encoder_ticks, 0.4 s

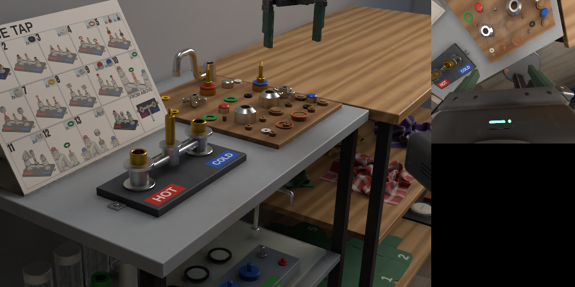R joints -61 22 96 0 62 44, 315 329 215, 0 0 -100, 28 -96 0, 110. Torso joints 476. Base. Camera -925 768 546, 89 -20 -40, -21 -98 1
1354,2303,3137,2051,2753,2554,110,476,0,0,2048

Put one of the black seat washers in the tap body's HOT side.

1446,2429,3065,2052,2697,2354,36,476,0,0,2048
